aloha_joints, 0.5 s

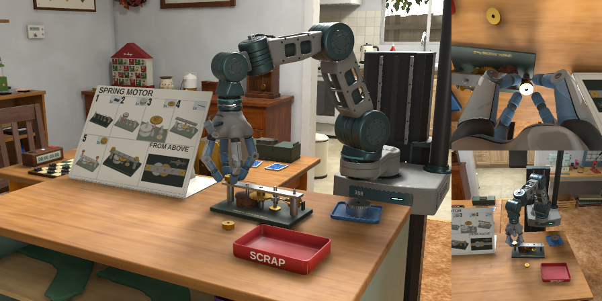R joints 1 32 19 88 1 72 99, 563 -227 84, 0 0 -100, -69 -73 0, 37, tips 0 -28 158, 28 0 157, 0 28 158, -28 0 158. Torso joints 511. Base. Camera 1602 385 423, -84 -50 -23, -51 86 -1
[0.018, 0.566, 0.337, 1.543, 0.009, 1.262, 1.735, 0.23, 0.000, -0.028, 0.158, 0.028, 0.000, 0.157, 0.000, 0.028, 0.158, -0.028, 0.000, 0.158, 0.511, 0.000, 0.000, 0.000]

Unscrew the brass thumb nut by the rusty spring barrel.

[-0.079, 0.698, 0.376, 1.486, -0.005, 1.282, 2.711, 0.15, 0.000, -0.021, 0.158, 0.021, 0.000, 0.157, 0.000, 0.021, 0.158, -0.020, 0.000, 0.158, 0.511, 0.000, 0.000, 0.000]
